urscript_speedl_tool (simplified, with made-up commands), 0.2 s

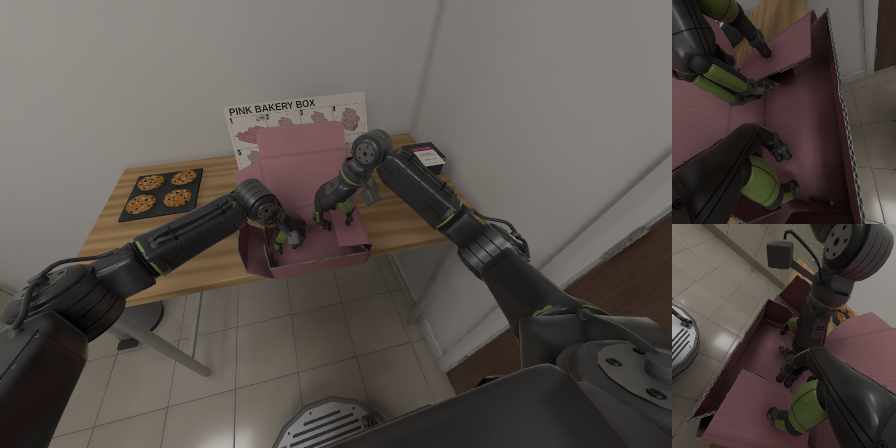R 0 471 430, 16 98 8, -98 17 -5, 35, tips 15 17 124, 23 67 126, 6 68 126, -10 40 66, -21 39 60. L -130 540 409, -28 96 -7, -67 -24 -70, 31, tips 15 -22 124, 23 -64 123, 6 -71 125, -10 -40 66, -21 -39 59. Base. Head -17 48. Camera 1421, 0 74 67, 100 0 0

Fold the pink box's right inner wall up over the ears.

right: speedl(in_tool([0.004, 0.019, 0.003, 0.00, 0.00, 0.00]), a=5)
right: rq_move(170)
right: set_thumb([-0.002, -0.005, -0.003])
right: set_index([0.000, 0.000, 0.000])
right: set_middle([0.000, 0.000, 0.000])
right: set_ring([0.000, 0.000, 0.000])
right: set_little([0.000, 0.000, 0.000])
left: speedl(in_tool([-0.001, 0.001, 0.003, 0.00, 0.00, 0.00]), a=5)
left: rq_move(174)
left: set_thumb([0.000, 0.000, 0.000])
left: set_index([0.002, -0.009, 0.005])
left: set_middle([0.007, -0.005, 0.001])
left: set_ring([0.000, 0.000, 0.000])
left: set_little([0.000, 0.000, 0.000])
set_base([0.000, 0.000, 0.00])
set_head([0.00, 0.00])
